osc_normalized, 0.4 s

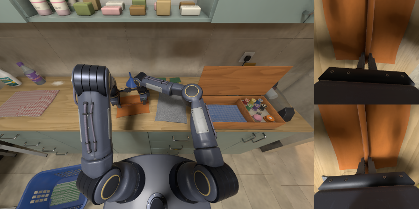R 550 101 16, 0 1 -100, 98 18 0, 8. L 517 283 15, 0 -1 -100, -98 -18 0, 9. Base. Head 0 53. Camera 47 1 651, 61 0 -80, 0 -100 0

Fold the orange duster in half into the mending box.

[-0.009, 0.005, 0.166, 0.000, 0.000, 0.000, 0.88, -0.013, -0.003, 0.171, 0.000, 0.000, 0.000, 0.86, 0.000, 0.000, 0.000, 0.000, 0.000]
